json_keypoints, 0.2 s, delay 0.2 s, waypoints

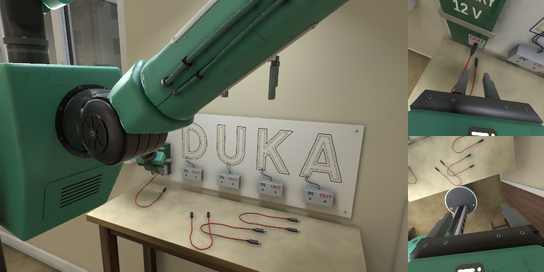R 371 -338 490, 0 0 -100, 0 -100 0, 110. L 570 154 120, 54 19 -82, 34 -94 0, 32. Camera -210 -586 532, 82 52 -23, 54 -84 0
{"right": {"points": [370.9, -338.6, 610.0, 370.6, -273.4, 490.1, 370.6, -403.4, 489.9]}, "left": {"points": [504.8, 131.2, 217.5, 578.9, 129.9, 119.6, 561.4, 178.9, 119.6]}}

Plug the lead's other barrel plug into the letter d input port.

{"right": {"points": [370.7, -337.9, 610.2, 370.6, -272.8, 490.3, 370.6, -402.8, 490.2]}, "left": {"points": [505.3, 119.0, 181.9, 584.5, 126.2, 88.3, 563.2, 173.6, 88.4]}}
